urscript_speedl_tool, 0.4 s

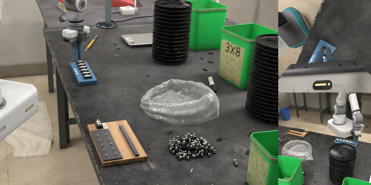R -237 579 1601, 0 100 -1, 61 0 79, 9. Camera 1385, 1 42 91, 100 -3 0

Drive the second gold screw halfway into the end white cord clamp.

speedl(in_tool([-0.006, -0.012, 0.001, 0.01, 0.02, -2.04]), a=5)
rq_move(232)
